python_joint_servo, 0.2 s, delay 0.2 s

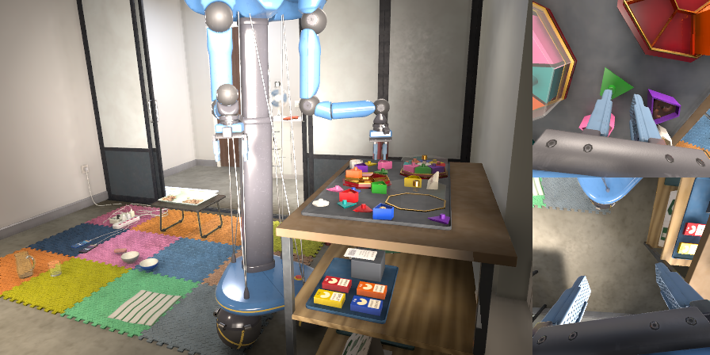R joints 12 -9 119 2 -109 19, 387 -242 1002, 1 0 -100, 50 86 0, 94. L joints 51 -8 103 0 -93 96, 292 484 900, 1 -1 -100, -54 -84 0, 28. Torso joints 845. Base. Camera 1707 -623 1268, -90 35 -25, 37 93 -5
right.servo_j([0.212, -0.157, 2.069, 0.032, -1.894, 0.327])
right.gripper.move(0.094)
left.servo_j([0.893, -0.143, 1.799, 0.005, -1.621, 1.683])
left.gripper.move(0.028)
torso.move(0.845)
base.move(0.000, 0.000, 0.000)

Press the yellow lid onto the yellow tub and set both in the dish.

right.servo_j([0.214, -0.159, 2.070, 0.032, -1.893, 0.326])
left.servo_j([1.209, -0.143, 1.785, 0.010, -1.607, 1.464])
